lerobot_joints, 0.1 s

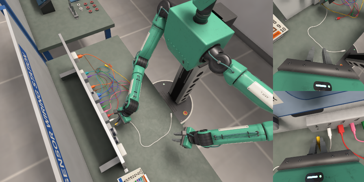R joints 34 -10 -52 68 -6 -75 53, 655 126 56, 57 2 -82, 2 -100 0, 12. L joints 49 100 -82 125 102 -28 -42, 396 418 183, 36 -45 -81, -78 -62 0, 27. Torso joints 715. Base. Camera 754 497 1216, -26 -40 -88, -87 49 3
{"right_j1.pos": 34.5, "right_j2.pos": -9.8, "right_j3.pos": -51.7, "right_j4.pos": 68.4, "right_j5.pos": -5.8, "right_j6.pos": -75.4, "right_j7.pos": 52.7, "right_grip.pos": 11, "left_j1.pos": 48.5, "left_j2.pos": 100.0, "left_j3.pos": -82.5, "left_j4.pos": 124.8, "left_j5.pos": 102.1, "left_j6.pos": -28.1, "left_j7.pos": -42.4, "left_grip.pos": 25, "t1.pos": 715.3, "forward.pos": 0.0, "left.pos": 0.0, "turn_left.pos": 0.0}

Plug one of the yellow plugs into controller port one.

{"right_j1.pos": 34.7, "right_j2.pos": -9.9, "right_j3.pos": -51.6, "right_j4.pos": 68.2, "right_j5.pos": -5.6, "right_j6.pos": -75.3, "right_j7.pos": 52.6, "right_grip.pos": 0, "left_j1.pos": 48.5, "left_j2.pos": 100.0, "left_j3.pos": -82.5, "left_j4.pos": 124.8, "left_j5.pos": 102.1, "left_j6.pos": -28.1, "left_j7.pos": -42.4, "left_grip.pos": 25, "t1.pos": 715.3, "forward.pos": -0.1, "left.pos": 0.0, "turn_left.pos": 0.0}
